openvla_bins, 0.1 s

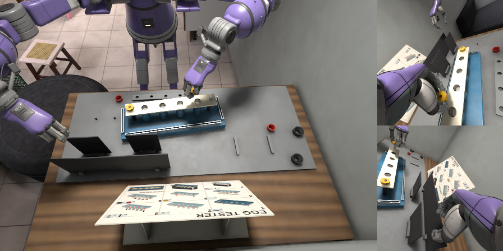R -400 21 631, -1 50 87, 88 42 -23, 38, tips 15 20 124, 24 73 126, 6 74 125, -10 40 66. L 18 -128 765, -2 50 87, 66 -64 38, 23, tips 15 -26 124, 24 -63 125, 7 -64 125, -10 -41 59. Base. Camera 797, 1 -49 -87

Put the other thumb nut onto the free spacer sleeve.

128 128 128 128 128 128 103 128 128 128 128 128 128 128 128 128 128 128 128 143 125 130 128 128 128 22 128 128 128 128 128 128 128 128 128 128 128 128 128 128 128
